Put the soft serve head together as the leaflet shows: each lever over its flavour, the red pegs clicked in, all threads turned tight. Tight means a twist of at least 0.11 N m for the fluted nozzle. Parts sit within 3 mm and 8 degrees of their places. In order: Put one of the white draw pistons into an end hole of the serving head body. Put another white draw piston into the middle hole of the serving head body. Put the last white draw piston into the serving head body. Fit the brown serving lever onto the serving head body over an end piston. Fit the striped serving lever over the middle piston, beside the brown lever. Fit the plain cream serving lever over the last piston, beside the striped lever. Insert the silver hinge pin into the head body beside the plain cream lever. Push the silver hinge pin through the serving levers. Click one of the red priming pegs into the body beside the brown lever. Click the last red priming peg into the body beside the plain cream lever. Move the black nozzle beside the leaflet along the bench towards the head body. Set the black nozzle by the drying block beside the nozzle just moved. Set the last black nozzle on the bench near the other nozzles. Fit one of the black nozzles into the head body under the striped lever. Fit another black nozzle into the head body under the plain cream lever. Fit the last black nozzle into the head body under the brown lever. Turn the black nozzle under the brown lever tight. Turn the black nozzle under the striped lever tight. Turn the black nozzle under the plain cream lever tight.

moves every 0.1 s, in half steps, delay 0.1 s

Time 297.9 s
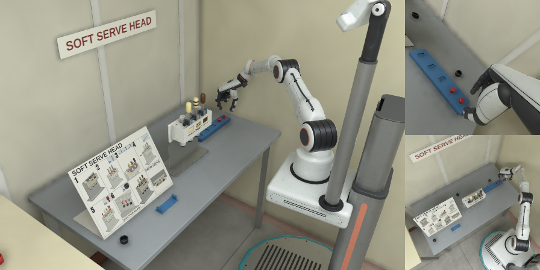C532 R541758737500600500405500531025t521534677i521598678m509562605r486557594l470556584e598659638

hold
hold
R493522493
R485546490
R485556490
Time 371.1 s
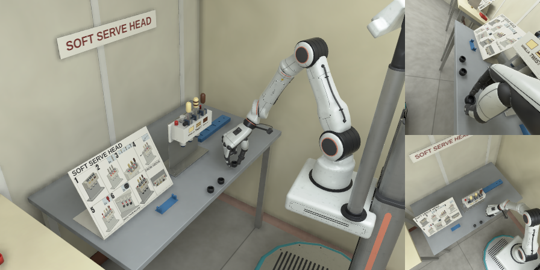C532 R545769616500600500409500459013t521543676i522590678m509565589r485561579l469559572e606620588

R506516500501502501500
R508532497502502504500
R508532497
R504522498
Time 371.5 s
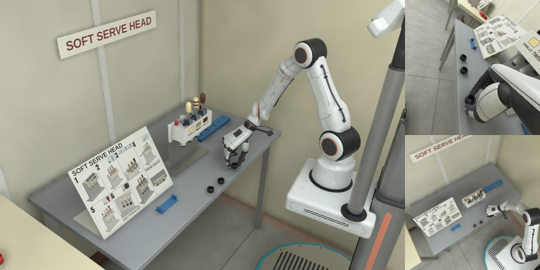C532 R545773616499600500408499460013t521543676i522590678m509564589r485561579l469559572e605621590

R501510499
R501504499
hold
hold
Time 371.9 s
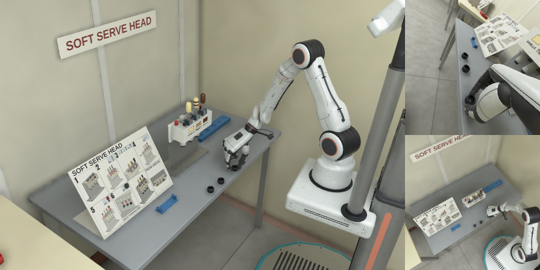C532 R546776616498600501408499460015t521542676i522590678m509565589r485561579l469559572e604623591

Rt501505499i501495499
Rt500499500i500499500
Ri500501500
Rt500498500i500502500
Rt500498500i500502500
Rt500497500i500503500
Rt500491500i499508500m500497505r500497504l501498503
Rt500489501i499510500m500499505r501496505l501497505
Rt500489501i499510500m500499510r500498508l501497508
Rt500491502i500506501m500500507r500499505
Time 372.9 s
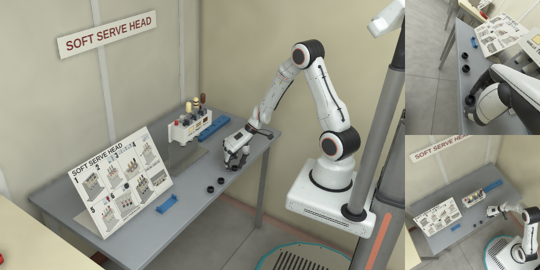C532 R546776616498600500408499460023t521536675i521598677m509562593r486558583l469557575e604623591

Ri500500501m500501506r500500503l501500505
Ri500497500m500500503r500500503
Rt501502500i501496499m500499505r500500505l501500503
Rt501508499i501493499m500499501r500500501l500500499
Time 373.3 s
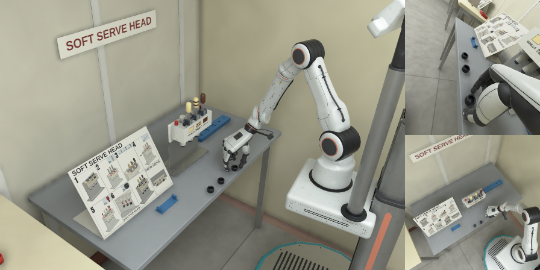C532 R546775616499600501408499460030t521532677i521603678m509563601r486557589l470556582e604622591

Rt501512498i501491498m500500495r500500496l501500496
R501488499t501512498i501492499m500500495r500500496
R501458499t500495501i499504501m500500503r500500503l500500503
R501424499m500502505r500501505l500500504
